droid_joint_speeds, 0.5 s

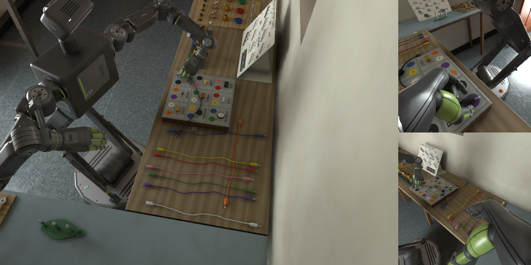R joints 72 74 -25 106 -52 97 -163, 323 -278 378, -31 38 -87, 77 64 1, 96, tips 15 -12 123, 21 106 124, 4 106 125, -13 107 122, -28 104 102. L joints 63 86 -80 90 128 -93 -79, 264 423 60, -45 -2 -89, -4 100 0, 15, tips 15 -26 124, 15 -68 125, 7 -44 75, -10 -41 66, -22 -39 59. Torso joints 395. Base. Camera 930 -627 1247, -27 52 -81, 87 49 2

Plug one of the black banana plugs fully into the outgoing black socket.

[0.00, 0.00, 0.00, 0.00, 0.00, 0.00, 0.00, 0.00, 0.000, 0.000, 0.000, 0.000, 0.000, 0.000, 0.000, 0.000, 0.000, 0.000, 0.000, 0.000, 0.000, 0.000, 0.000, -0.01, -0.01, -0.01, -0.01, 0.00, 0.02, -0.01, 0.90, 0.000, -0.009, 0.000, 0.000, 0.005, -0.001, 0.000, 0.000, 0.000, 0.000, 0.000, 0.000, 0.000, 0.000, 0.000, 0.000, 0.000, 0.000, 0.000]
